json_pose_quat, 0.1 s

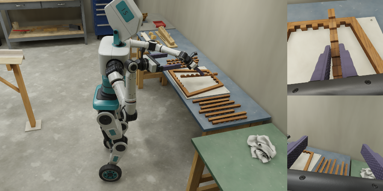R 392 -354 493, 90 43 -7, 43 -90 -1, 128. L 763 187 91, 74 7 -67, 21 -97 13, 19. Base. Camera 171 -1591 1130, 4 81 -58, 100 -3 4
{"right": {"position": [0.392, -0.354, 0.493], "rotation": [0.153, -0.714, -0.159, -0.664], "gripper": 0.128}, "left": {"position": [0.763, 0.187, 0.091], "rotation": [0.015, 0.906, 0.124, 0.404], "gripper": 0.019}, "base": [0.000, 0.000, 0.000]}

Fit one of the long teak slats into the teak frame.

{"right": {"rotation": [0.153, -0.714, -0.159, -0.665]}, "left": {"position": [0.767, 0.180, 0.070], "rotation": [0.011, 0.900, 0.146, 0.411], "gripper": 0.000}}
